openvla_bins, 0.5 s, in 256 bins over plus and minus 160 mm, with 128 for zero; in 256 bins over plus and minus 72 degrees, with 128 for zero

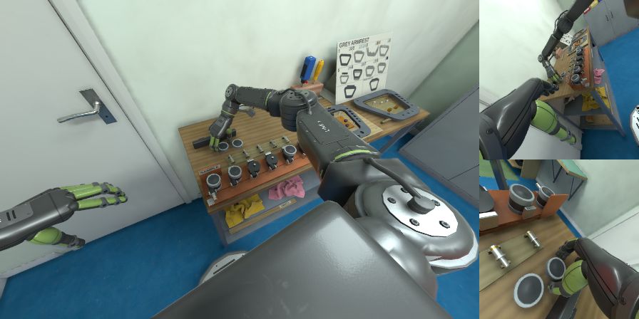R -75 -64 725, 1 63 78, -68 58 -46, 57, tips 15 11 124, 24 83 125, 7 83 125, -10 40 66, -21 39 60. L -304 131 348, 20 40 89, -61 77 -21, 96, tips 15 12 123, 21 -106 124, 4 -106 125, -13 -107 122, -28 -104 102. Base. Head -30 52. Camera 552, 0 -61 -79

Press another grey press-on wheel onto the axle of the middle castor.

128 129 128 128 128 128 80 128 137 128 128 120 128 128 120 128 128 128 128 128 128 128 128 128 128 128 128 128 255 128 128 128 128 128 128 128 128 128 128 128 128 128 128 128 128 128 128 128 128
